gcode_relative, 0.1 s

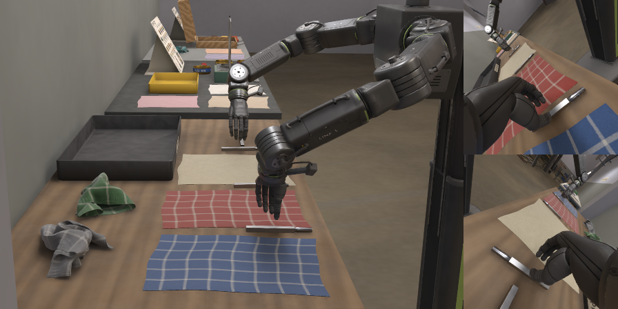R 504 -267 53, 0 1 -100, -3 100 1, 24, tips 13 22 104, 18 58 105, 4 59 105, -10 60 102, -23 62 92. L 463 416 48, 0 0 -100, 5 100 0, 21, tips 13 -24 103, 17 -57 105, 4 -58 105, -10 -60 102, -24 -62 92. Base. Camera 617 1782 570, -4 -96 -27, -100 3 1

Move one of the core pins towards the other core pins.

T1 G91 G1 X0.0 Y0.0 Z0.0 A0.0 B0.0 C0.0 S28.1
T2 G91 G1 X0.0 Y0.0 Z0.0 A0.0 B0.0 C0.0 S27.9
